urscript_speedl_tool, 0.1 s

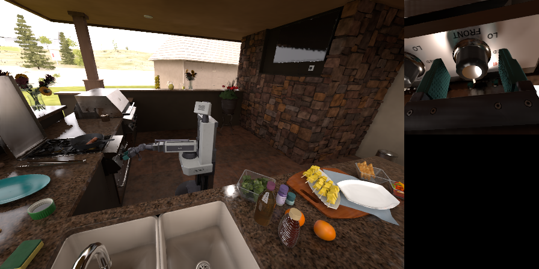R -714 802 1259, -86 44 -27, 30 0 -95, 72. Base. Camera 1592, 2 40 92, 100 -4 0

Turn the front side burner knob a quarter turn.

speedl(in_tool([-0.025, 0.000, 0.052, 0.00, 0.00, 0.00]), a=5)
rq_move(59)
set_base([0.000, 0.000, 0.00])
